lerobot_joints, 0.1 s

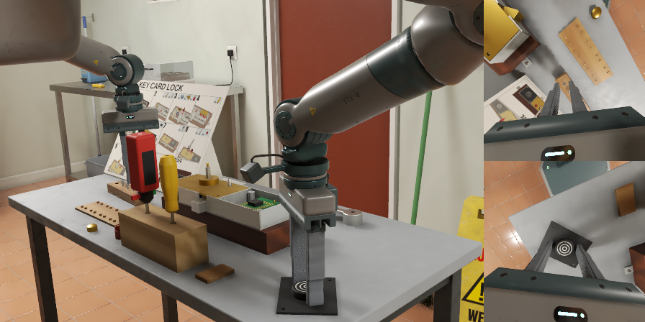R joints 66 48 -118 122 -132 64 -61, 380 -246 17, 0 0 -100, 50 87 0, 62. L joints 60 64 -95 113 -117 67 -65, 460 374 66, 0 0 -100, -87 50 -1, 23. Torso joints 930. Base. Camera -209 -780 417, 64 73 -24, 74 -67 -5
{"right_j1.pos": 65.8, "right_j2.pos": 48.1, "right_j3.pos": -117.6, "right_j4.pos": 122.1, "right_j5.pos": -132.1, "right_j6.pos": 63.6, "right_j7.pos": -61.5, "right_grip.pos": 48, "left_j1.pos": 59.8, "left_j2.pos": 63.5, "left_j3.pos": -94.7, "left_j4.pos": 112.8, "left_j5.pos": -116.6, "left_j6.pos": 66.5, "left_j7.pos": -64.6, "left_grip.pos": 18, "t1.pos": 929.6, "forward.pos": 0.0, "left.pos": 0.0, "turn_left.pos": 0.0}

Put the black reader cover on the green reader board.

{"right_j1.pos": 65.9, "right_j2.pos": 48.0, "right_j3.pos": -117.6, "right_j4.pos": 122.1, "right_j5.pos": -131.8, "right_j6.pos": 63.7, "right_j7.pos": -61.6, "right_grip.pos": 30, "left_j1.pos": 59.8, "left_j2.pos": 63.5, "left_j3.pos": -94.7, "left_j4.pos": 112.8, "left_j5.pos": -116.5, "left_j6.pos": 66.5, "left_j7.pos": -64.6, "left_grip.pos": 18, "t1.pos": 929.6, "forward.pos": -0.1, "left.pos": 0.1, "turn_left.pos": 0.0}
